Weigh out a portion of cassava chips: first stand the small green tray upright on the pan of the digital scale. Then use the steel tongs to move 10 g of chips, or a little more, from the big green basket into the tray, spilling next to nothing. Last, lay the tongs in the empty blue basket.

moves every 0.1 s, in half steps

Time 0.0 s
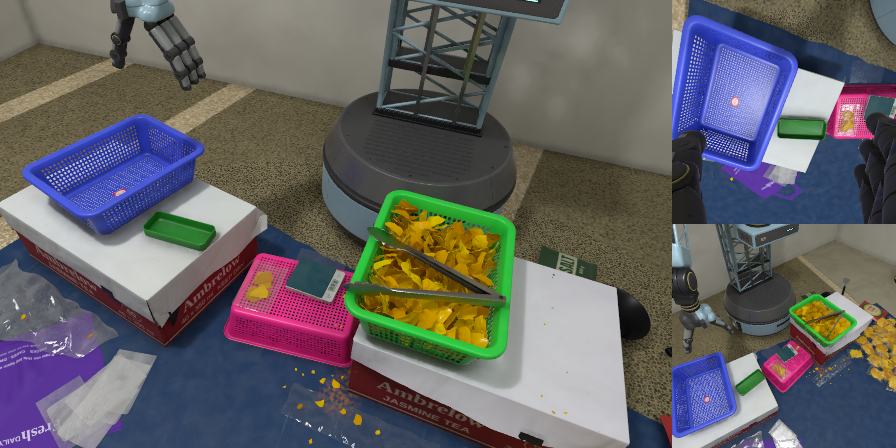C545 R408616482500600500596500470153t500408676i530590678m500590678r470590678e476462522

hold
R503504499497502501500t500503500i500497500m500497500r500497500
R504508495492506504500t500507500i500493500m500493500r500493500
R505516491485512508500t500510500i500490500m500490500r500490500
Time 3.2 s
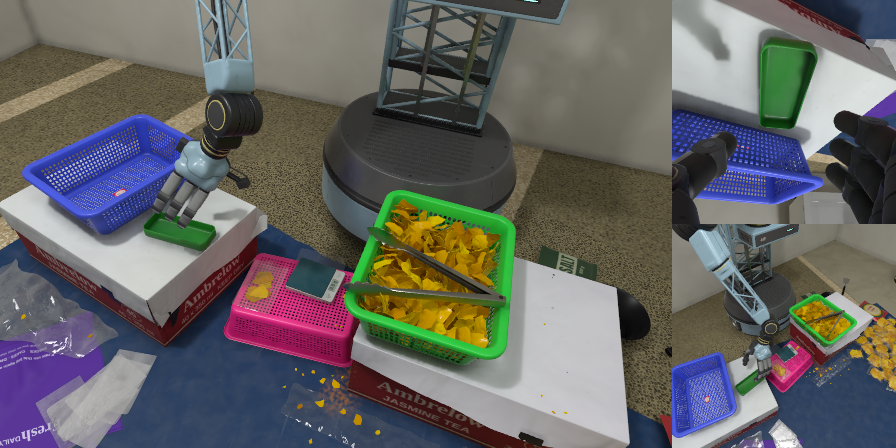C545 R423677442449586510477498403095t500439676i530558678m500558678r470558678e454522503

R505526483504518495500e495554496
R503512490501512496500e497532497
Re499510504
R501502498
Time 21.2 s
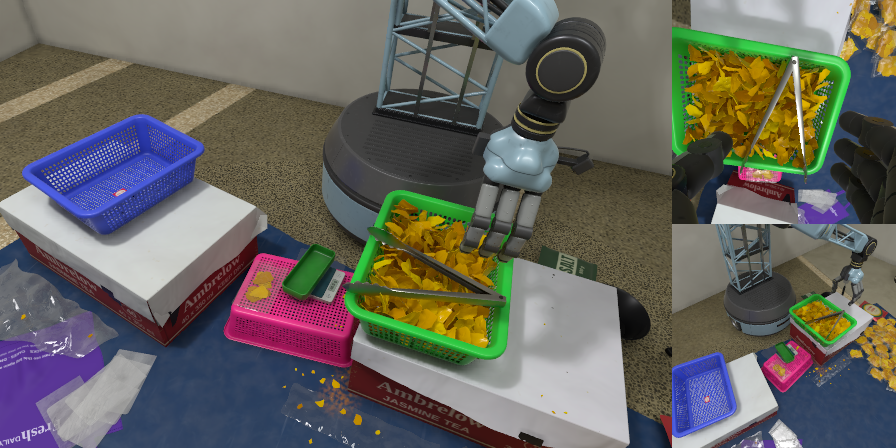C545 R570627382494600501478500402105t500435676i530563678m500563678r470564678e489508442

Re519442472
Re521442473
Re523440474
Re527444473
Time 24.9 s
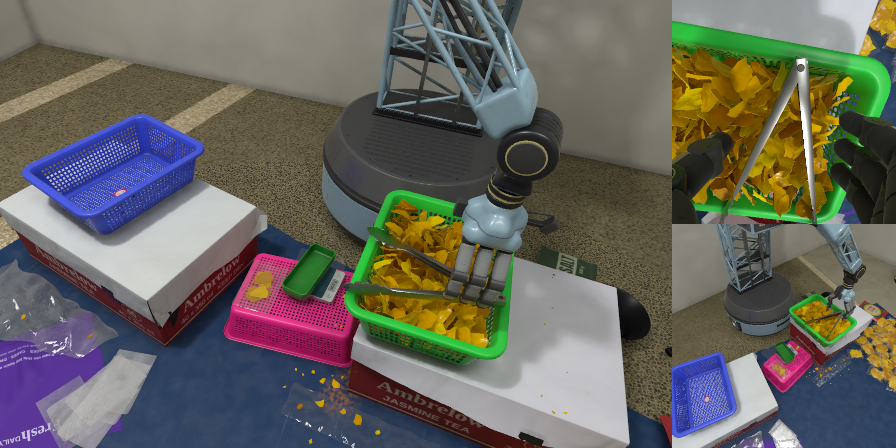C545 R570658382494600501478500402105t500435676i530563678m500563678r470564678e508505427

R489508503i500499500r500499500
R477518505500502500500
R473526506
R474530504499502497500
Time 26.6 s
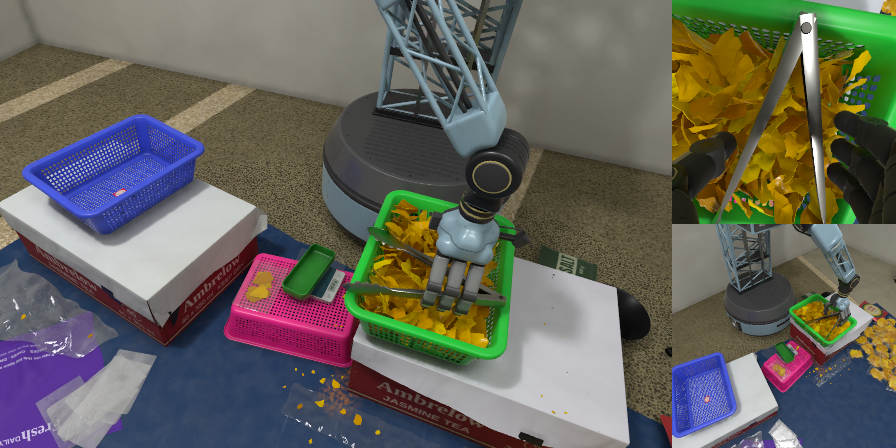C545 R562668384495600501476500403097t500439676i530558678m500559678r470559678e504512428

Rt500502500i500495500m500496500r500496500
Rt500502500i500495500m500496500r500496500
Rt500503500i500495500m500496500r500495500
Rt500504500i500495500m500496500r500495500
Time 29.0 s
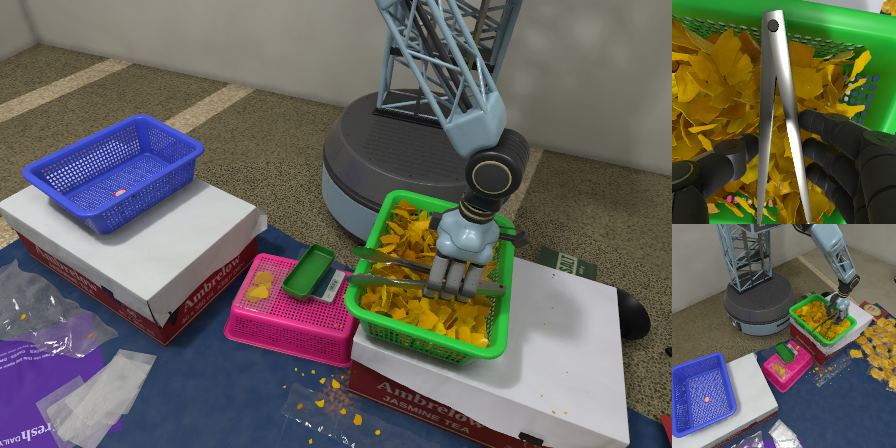C545 R562668384495600501476500403039t500465674i530521676m500527676r470534677e504512428

Rt500511498i500492499m500491499r500493499
Rt500510498i500492499m500492499r500493499
Rt500509498i500492499m500492499
Rt500508499r500495500
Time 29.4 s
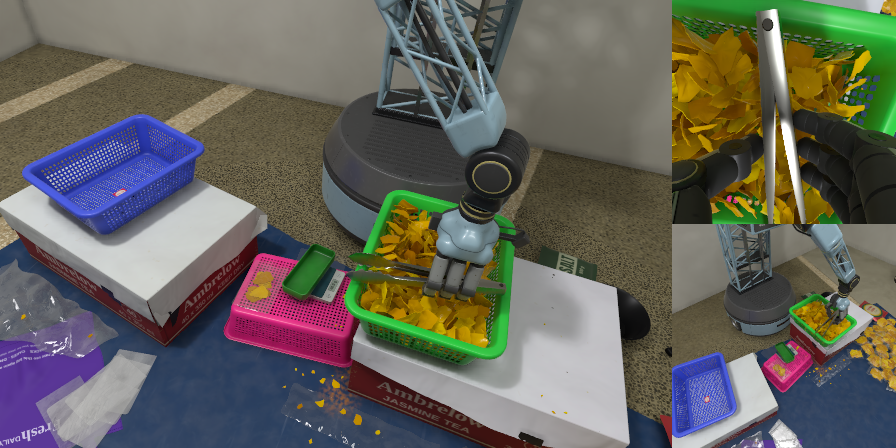C545 R562668384495600501476500403029t500469674i530516676m500522676r470529676e504512428

Rt500504500i500495500m500496500r500497501
Rt500504500m500496500
Rr500498500
Rt500505499i500495499m500495499r500497499
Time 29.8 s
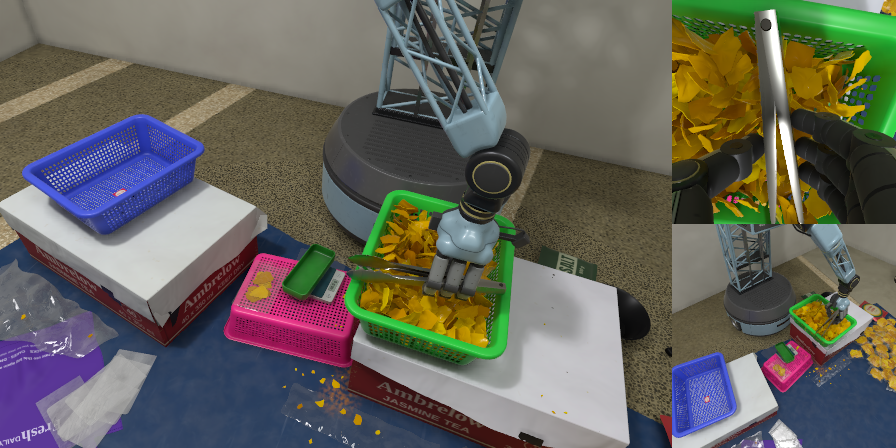C545 R562668384495600501476500403027t500470675i530514677m500520677r470527677e504512428

Rt500506499
Ri500495499r500497500
Rm500497500
Rt500506499m500496500
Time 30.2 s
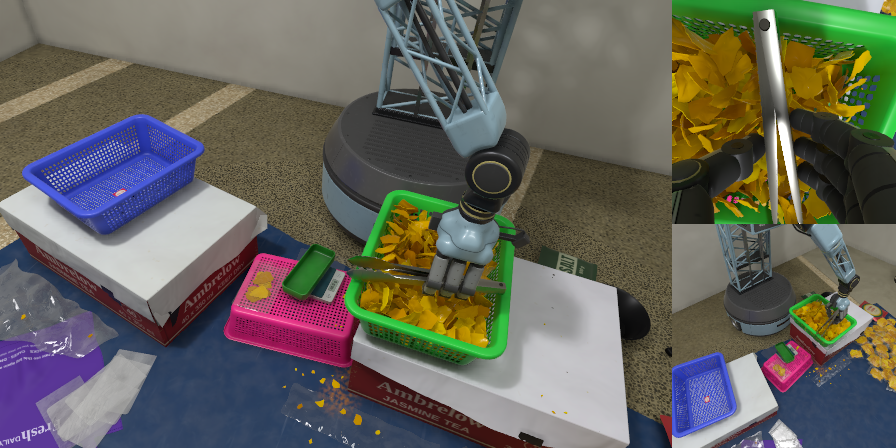C545 R562668384495600501476500403026t500471675i530513678m500519677r470525677e504512428

Ri500495499r500497500
Rr500497499
hold
Rt500507499i500494498m500495499r500496499
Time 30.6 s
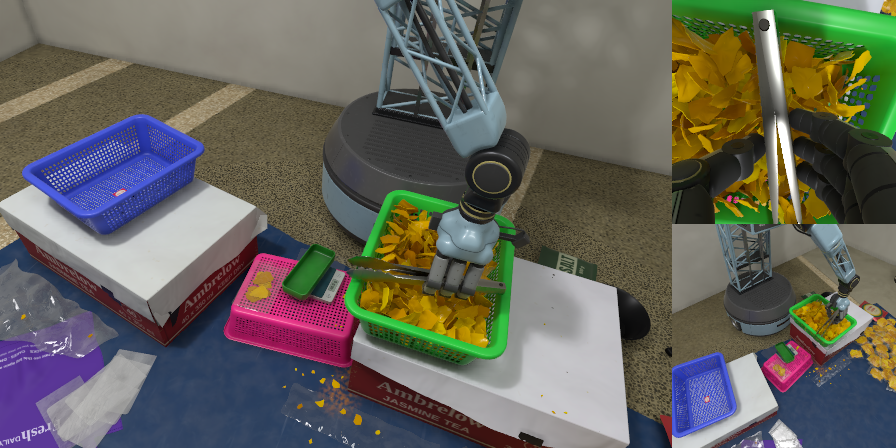C545 R562668384495600501476500403025t500471675i530512678m500518678r470524677e504512428

hold
hold
hold
Rt500508498r500497499
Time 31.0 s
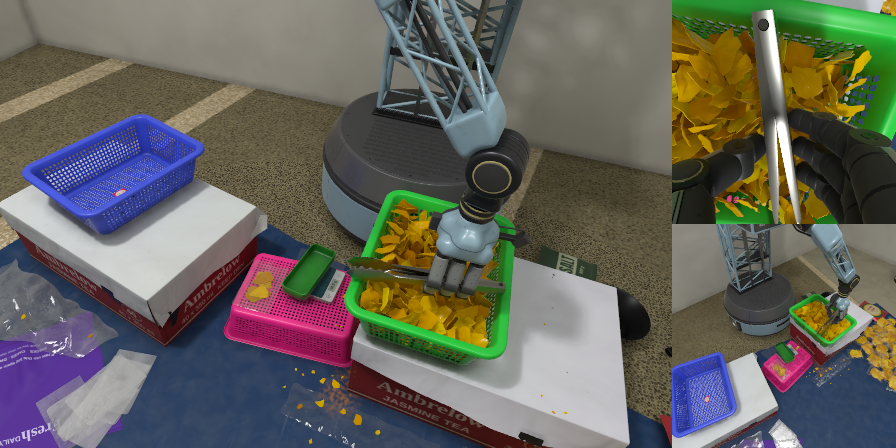C545 R562668384495600501476500403023t500471675i530512678m500517678r470523677e504512428

hold
hold
hold
hold
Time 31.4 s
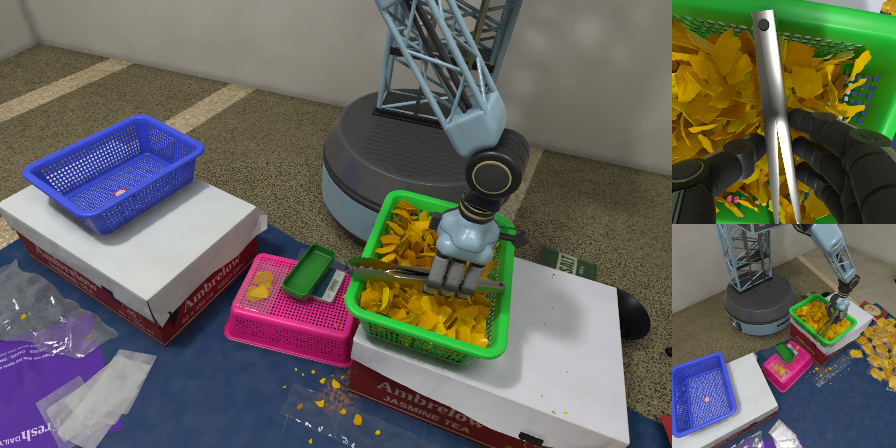C545 R562668384495600501476500403023t500472675i530512678m500517678r470523677e504512428

hold
hold
Rm500495499r500496499
hold
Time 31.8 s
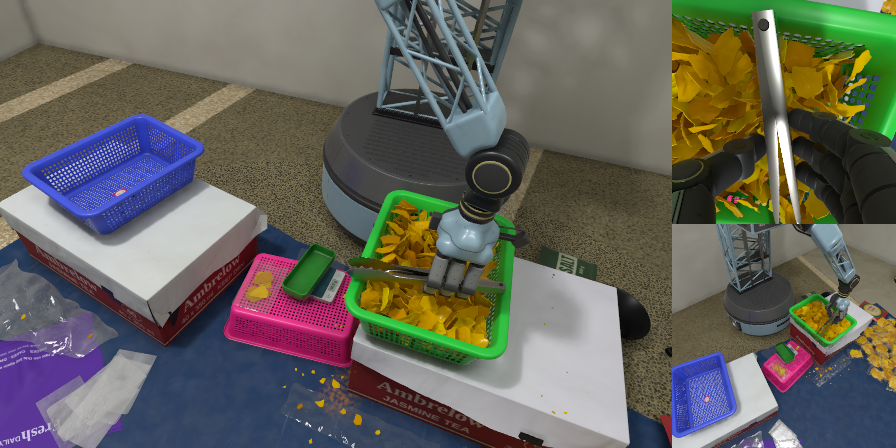C545 R562668384495600501476500403023t500472675i530512678m500517678r470523677e504512428

hold
hold
hold
hold
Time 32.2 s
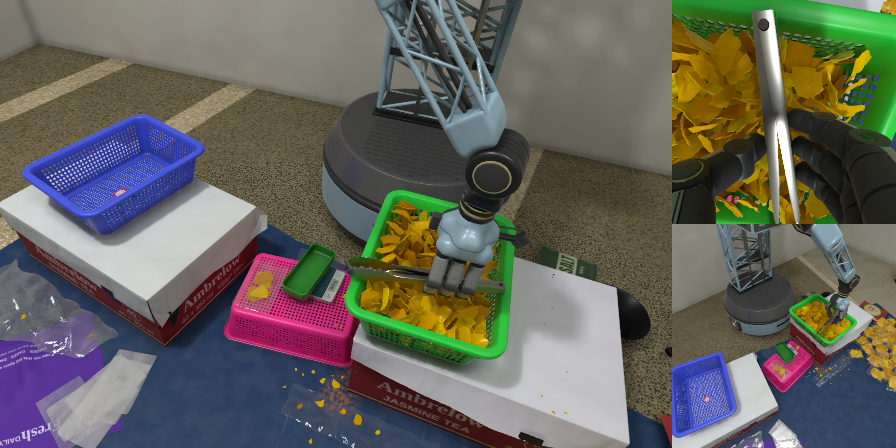C545 R562668384495600501476500403022t500472675i530512678m500517678r470523677e504512428

hold
hold
hold
hold
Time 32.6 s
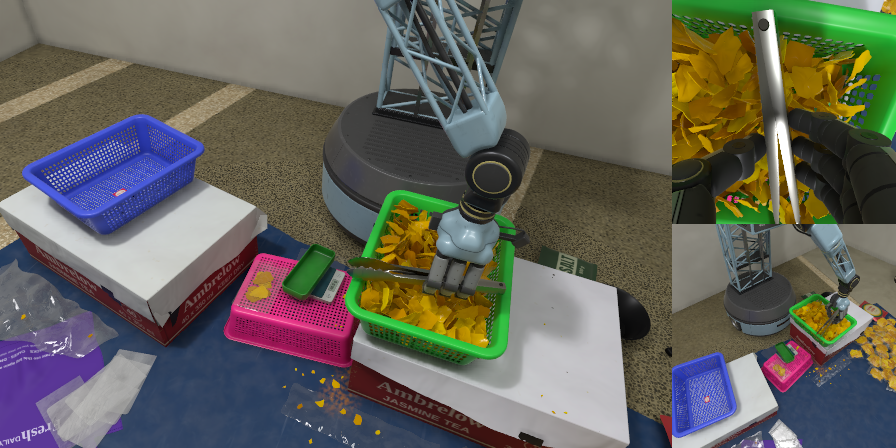C545 R562668384495600501476500403022t500472675i530512678m500517678r470523677e504512428

hold
hold
hold
hold
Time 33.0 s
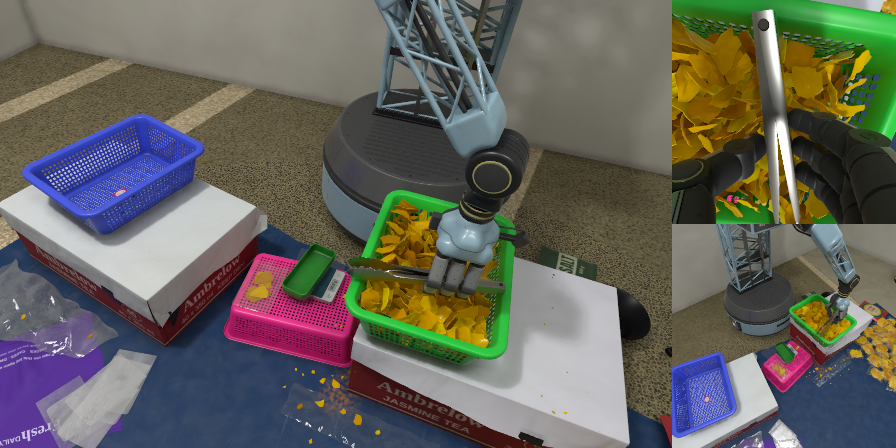C545 R562668384495600501476500403022t500472675i530512678m500517678r470523677e504512428

hold
hold
hold
hold
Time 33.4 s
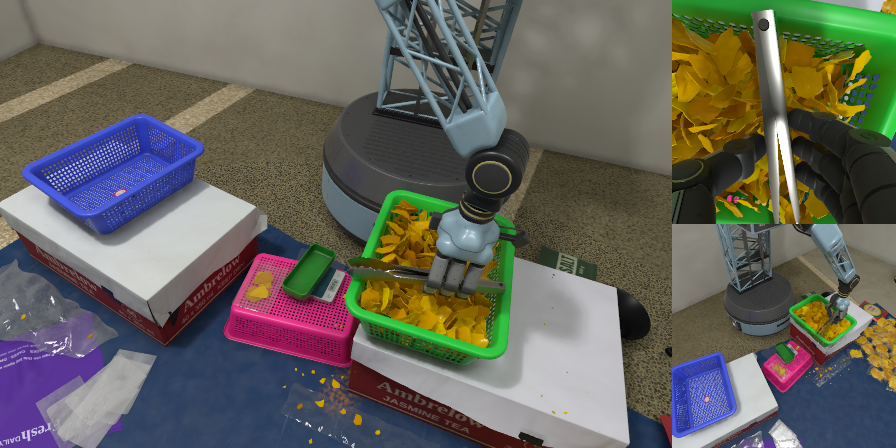C545 R562668384495600501476500403022t500472675i530512678m500517678r470523677e504512428

hold
hold
hold
hold
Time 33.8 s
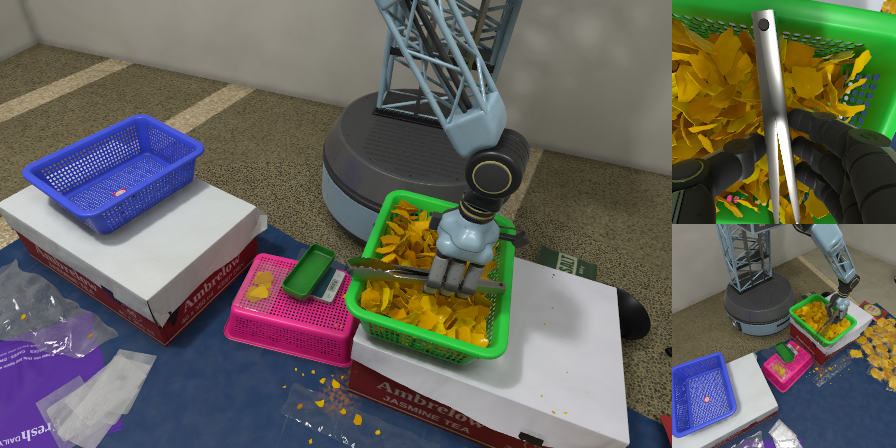C545 R562668384495600501476500403022t500472675i530512678m500517678r470523677e504512428

hold
hold
hold
hold
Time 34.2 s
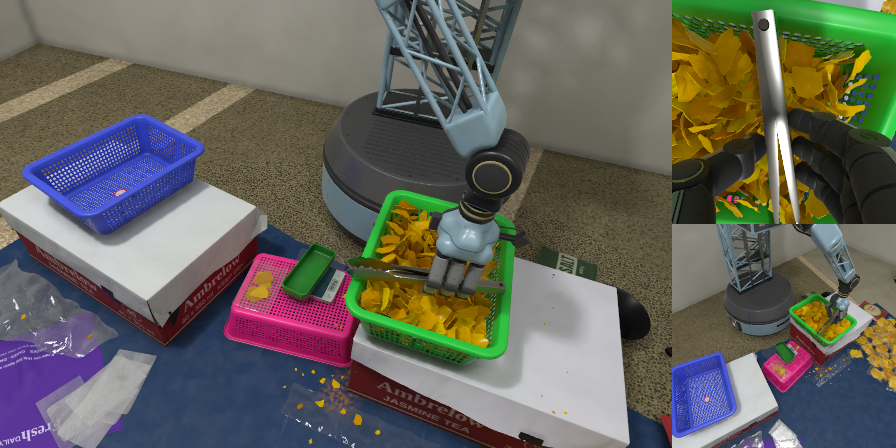C545 R562668384495600501476500403022t500472675i530512678m500517678r470523677e504512428

hold
hold
hold
hold
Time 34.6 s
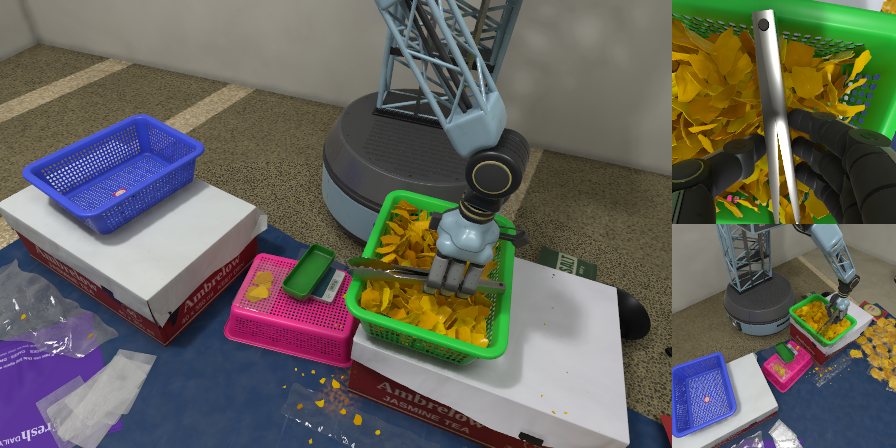C545 R562668384495600501476500403022t500472675i530512678m500517678r470523677e504512428

hold
hold
hold
hold
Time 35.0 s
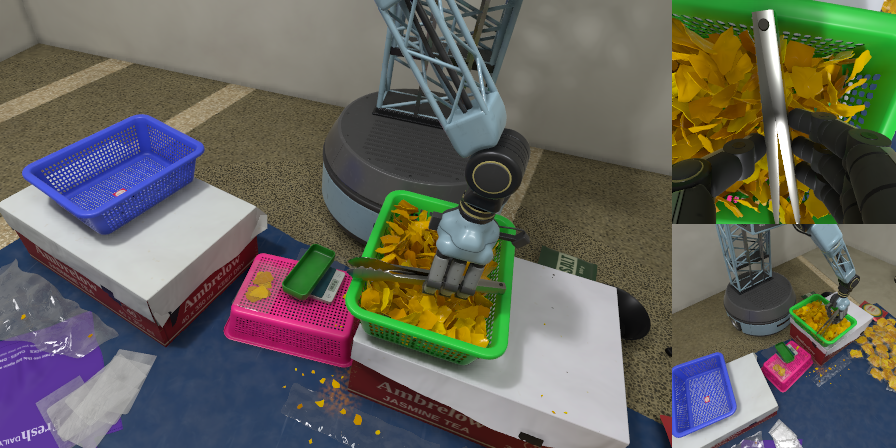C545 R562668384495600501476500403022t500472675i530512678m500517678r470523677e504512428

hold
hold
hold
hold
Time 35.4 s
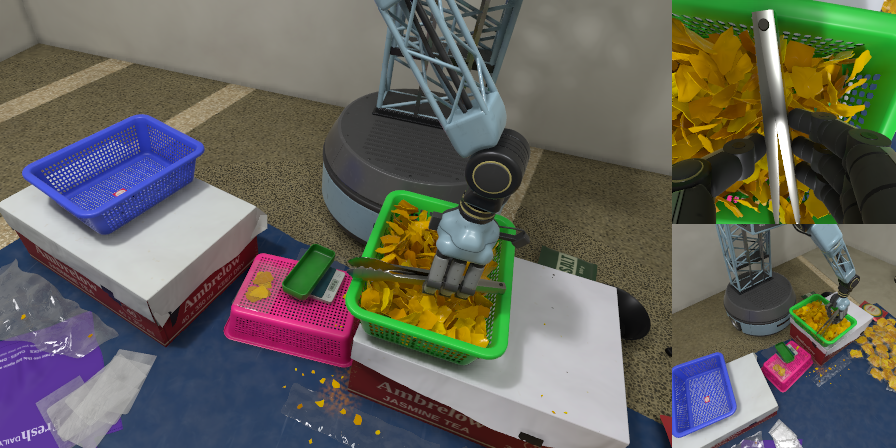C545 R562668384495600501476500403022t500472675i530512678m500517678r470523677e504512428

hold
Ri500495499r500496498
hold
hold
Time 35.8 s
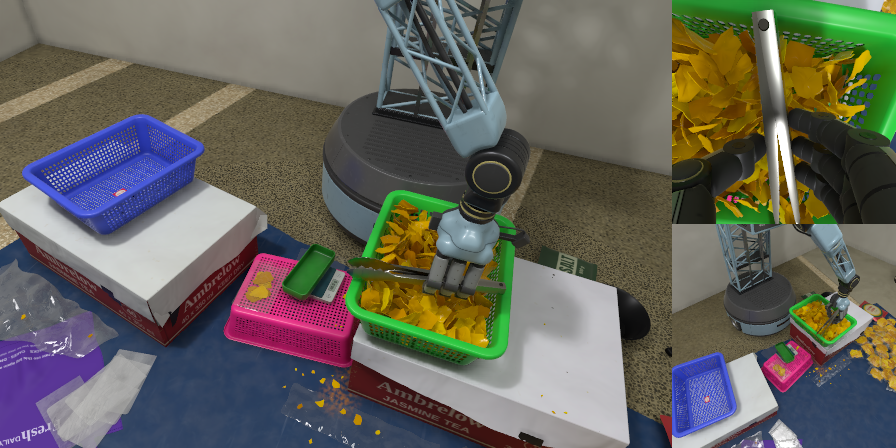C545 R562668384495600501476500403022t500472675i530511678m500517678r470522676e504512428

hold
hold
hold
hold
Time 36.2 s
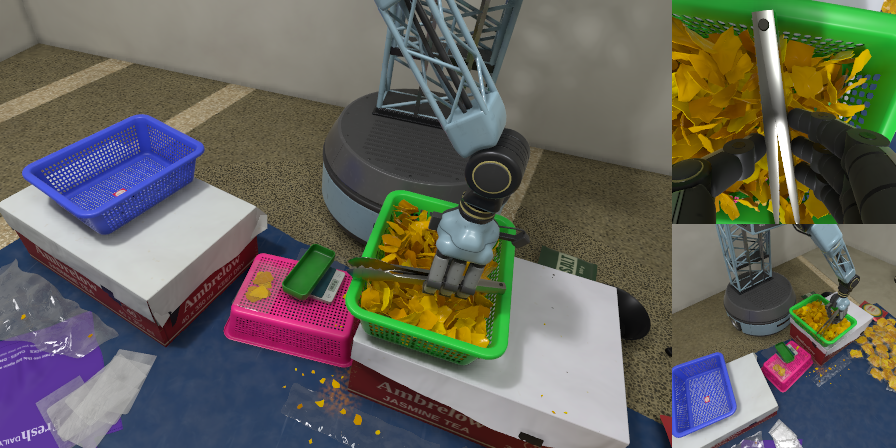C545 R562668384495600501476500403022t500472675i530511678m500517678r470522676e504512428

hold
hold
hold
hold
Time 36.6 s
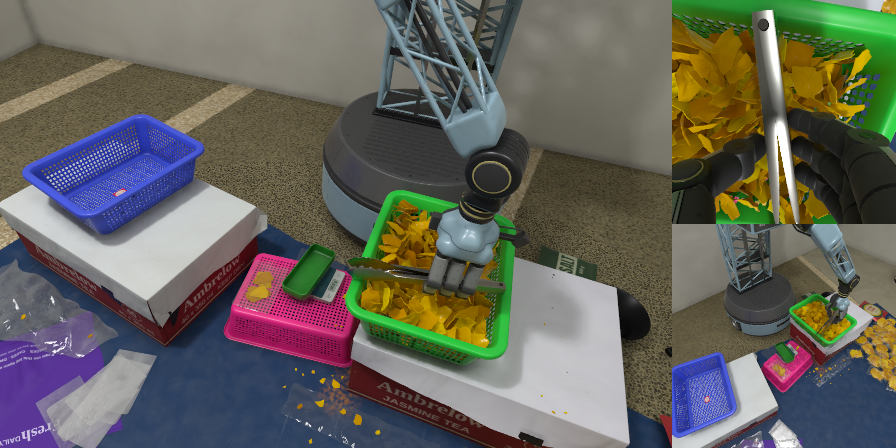C545 R562668384495600501476500403022t500472675i530511678m500517678r470522676e504512428

hold
hold
hold
hold
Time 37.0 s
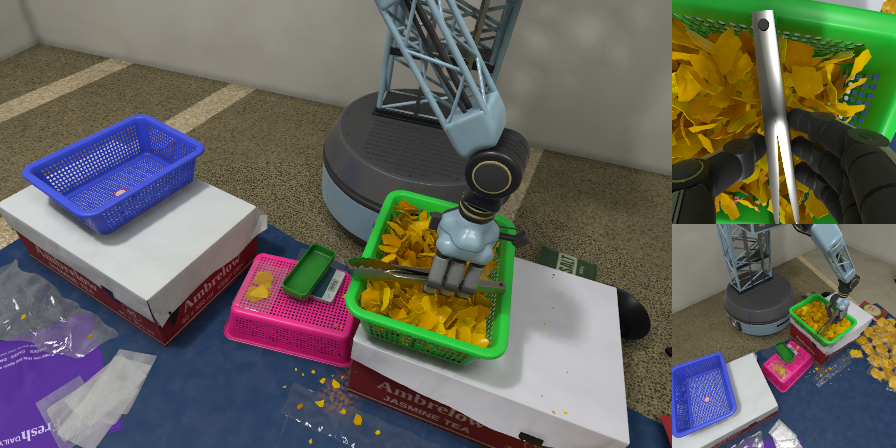C545 R562668384495600501476500403022t500472675i530511678m500517678r470522676e504512428

hold
hold
hold
hold
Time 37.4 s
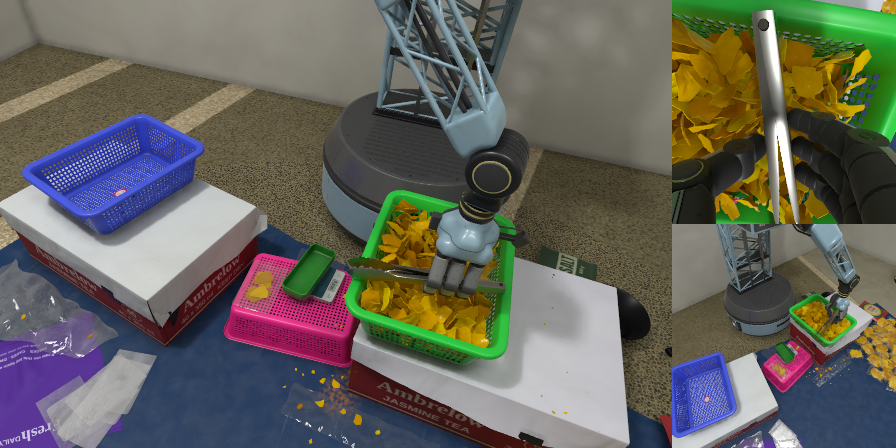C545 R562668384495600501476500403022t500472675i530511678m500517678r470522676e504512428

hold
hold
hold
hold
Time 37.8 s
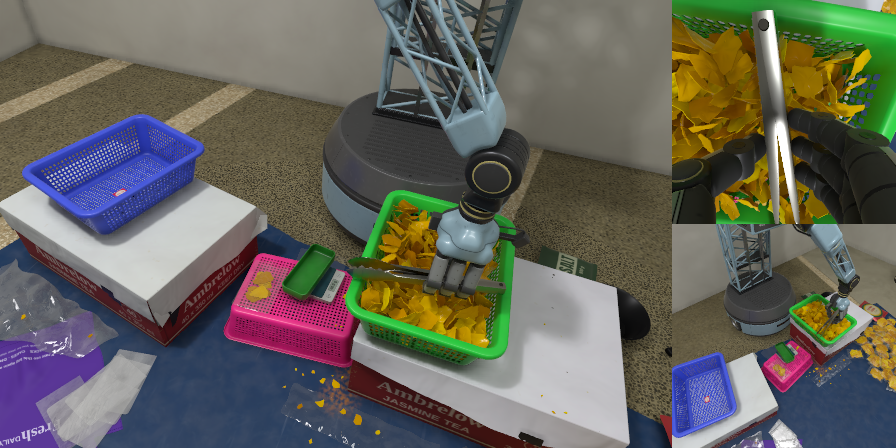C545 R562668384495600501476500403022t500472675i530511678m500517678r470522676e504512428

hold
hold
hold
hold
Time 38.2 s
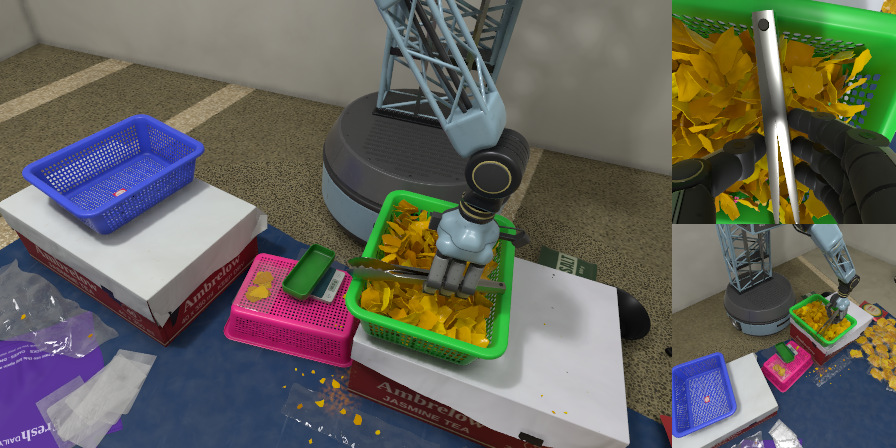C545 R562668384495600501476500403022t500472675i530511678m500517678r470522676e504512428

hold
hold
hold
hold
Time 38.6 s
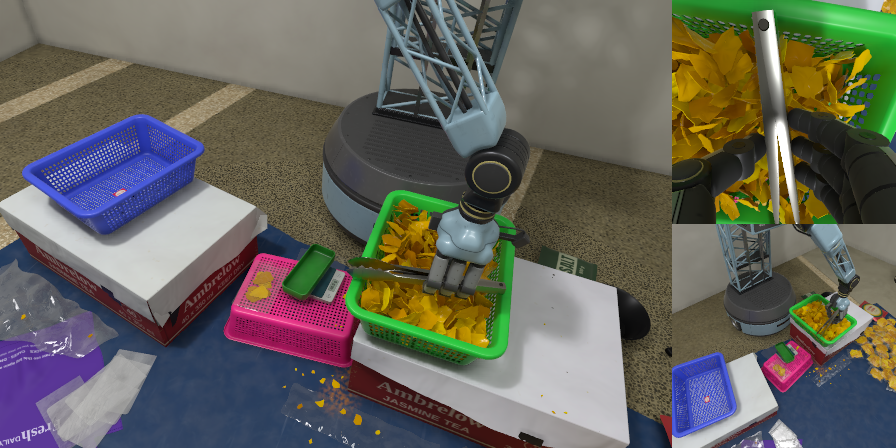C545 R562668384495600501476500403022t500472675i530511678m500517678r470522676e504512428

hold
hold
hold
hold
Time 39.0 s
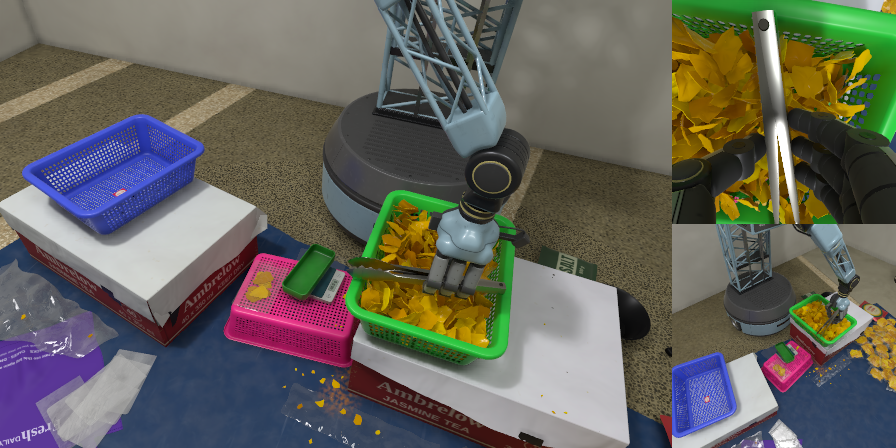C545 R562668384495600501476500403022t500472675i530511678m500517678r470522676e504512428

hold
hold
hold
hold
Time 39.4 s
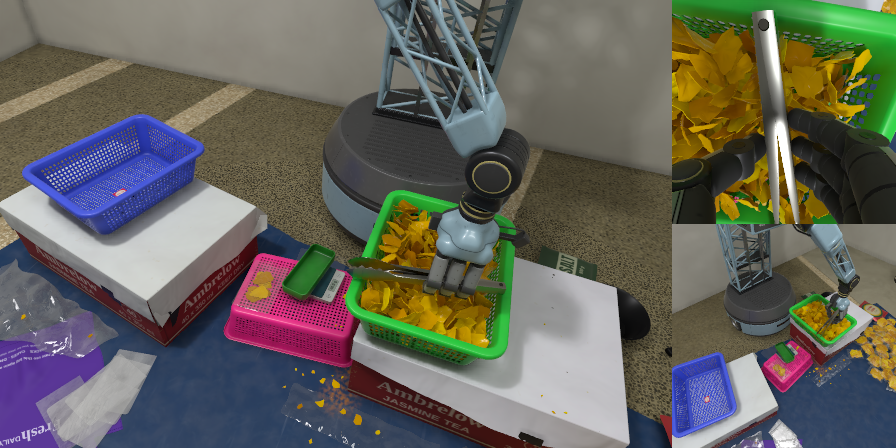C545 R562668384495600501476500403022t500472675i530511678m500517678r470522676e504512428

hold
hold
hold
hold
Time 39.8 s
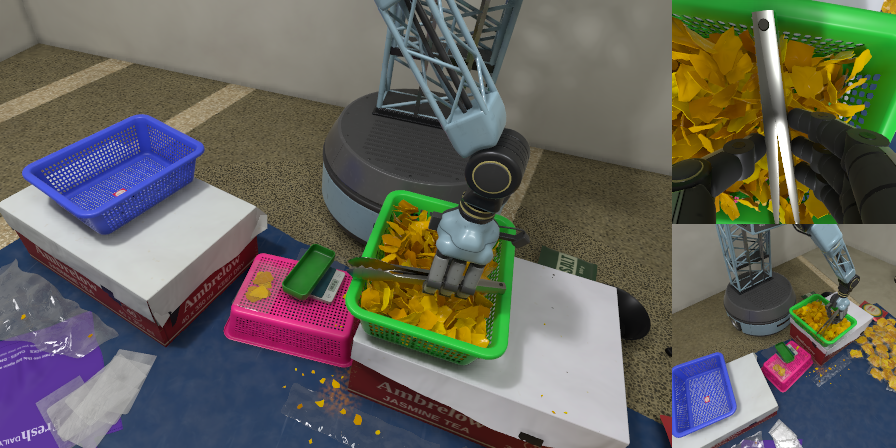C545 R562668384495600501476500403022t500472675i530511678m500517678r470522676e504512428

hold
hold
hold
hold
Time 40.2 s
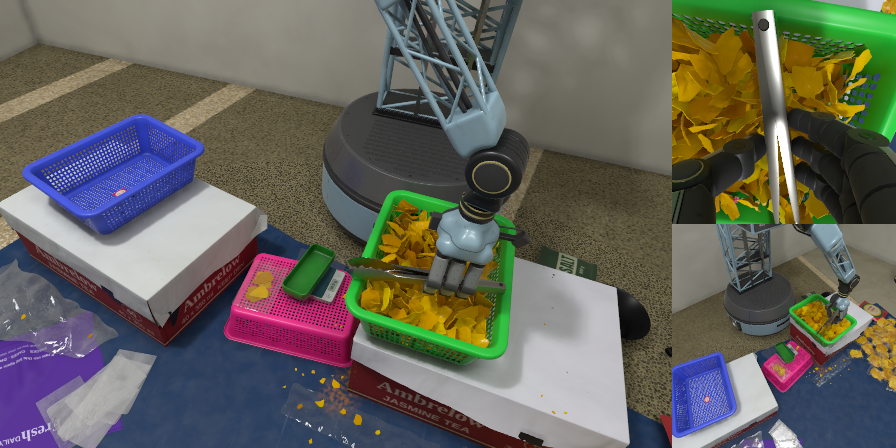C545 R562668384495600501476500403022t500472675i530511678m500517678r470522676e504512428

hold
hold
hold
hold
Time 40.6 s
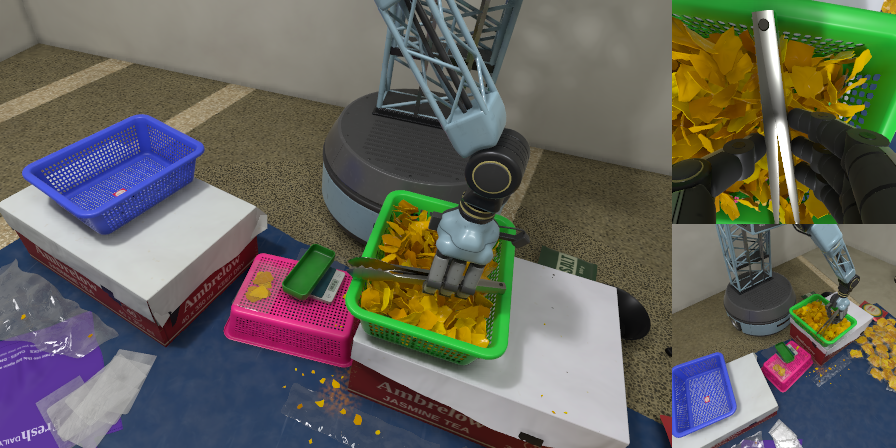C545 R562668384495600501476500403022t500472675i530511678m500517678r470522676e504512428

hold
hold
hold
hold
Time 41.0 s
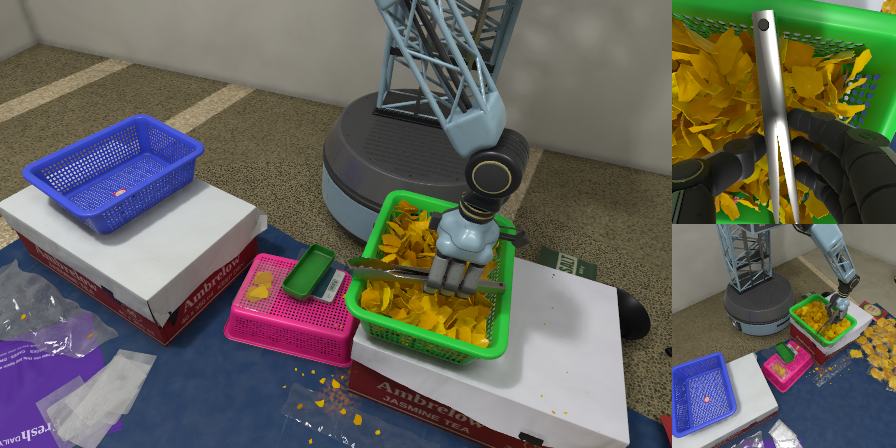C545 R562668384495600501476500403022t500472675i530511678m500517678r470522676e504512428

hold
hold
hold
hold
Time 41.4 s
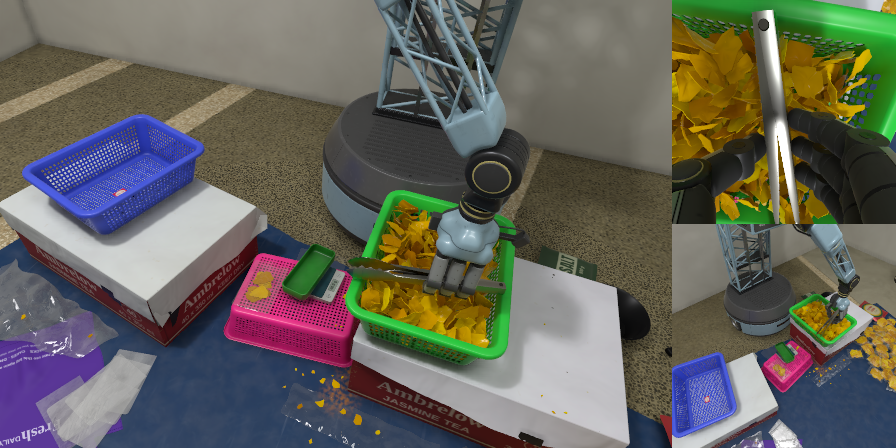C545 R562668384495600501476500403022t500472675i530511678m500517678r470522676e504512428

hold
hold
hold
hold
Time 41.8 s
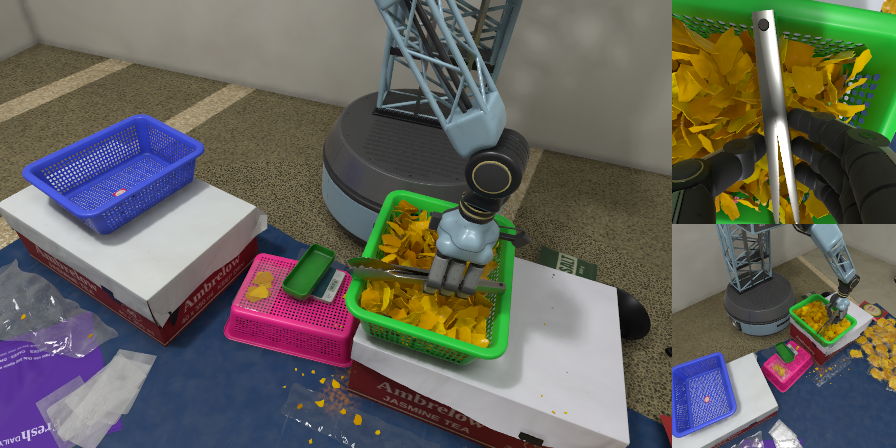C545 R562668384495600501476500403022t500472675i530511678m500517678r470522676e504512428

hold
hold
hold
hold
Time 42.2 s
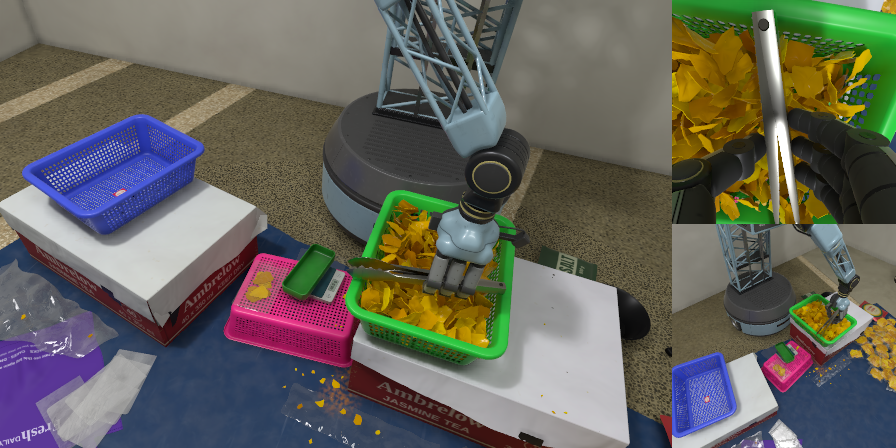C545 R562668384495600501476500403022t500472675i530511678m500517678r470522676e504512428

hold
hold
hold
hold
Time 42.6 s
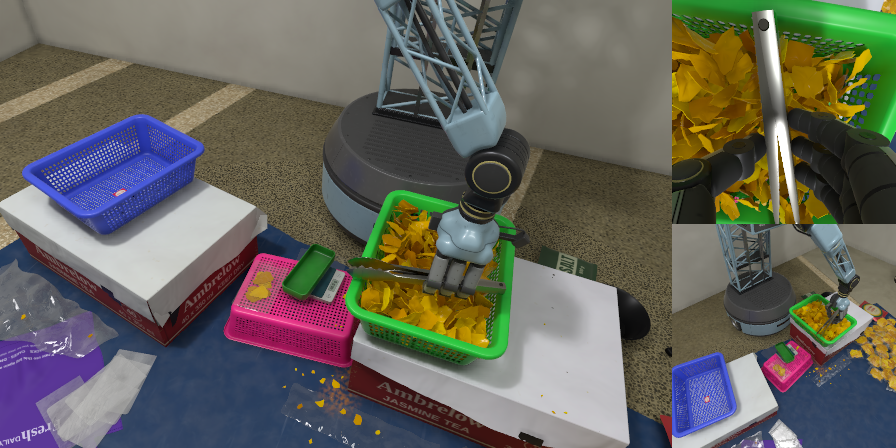C545 R562668384495600501476500403022t500472675i530511678m500517678r470522676e504512428

hold
hold
hold
hold
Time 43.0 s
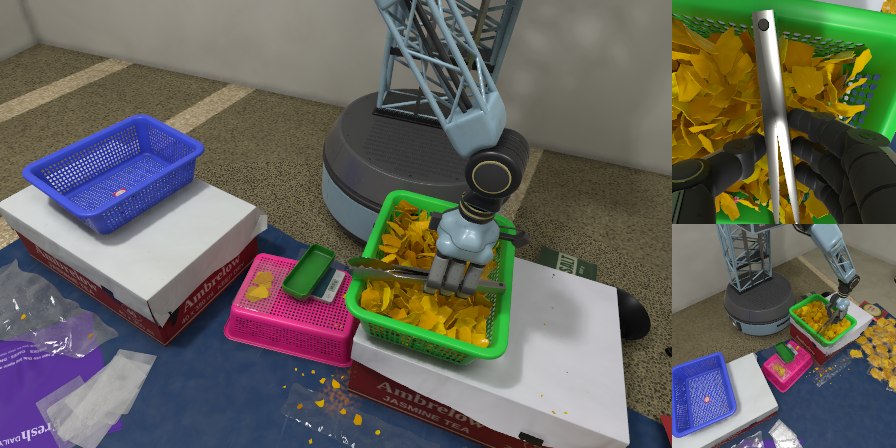C545 R562668384495600501476500403022t500472675i530511678m500517678r470522676e504512428

hold
hold
hold
hold
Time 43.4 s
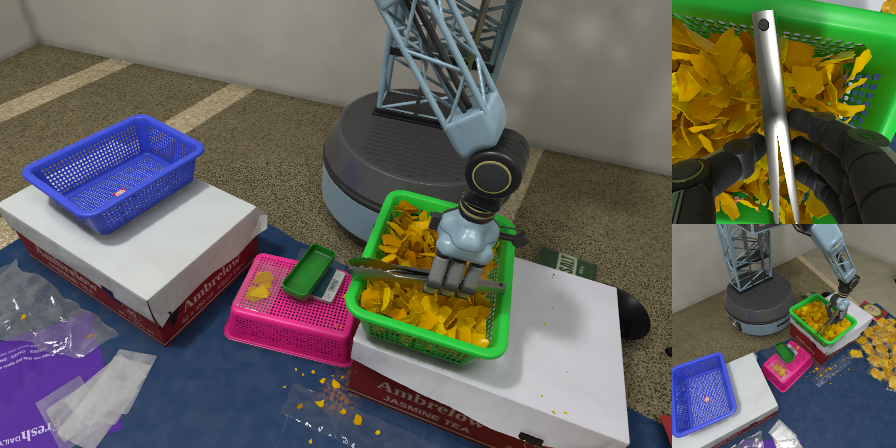C545 R562668384495600501476500403022t500472675i530511678m500517678r470522676e504512428

hold
hold
hold
hold
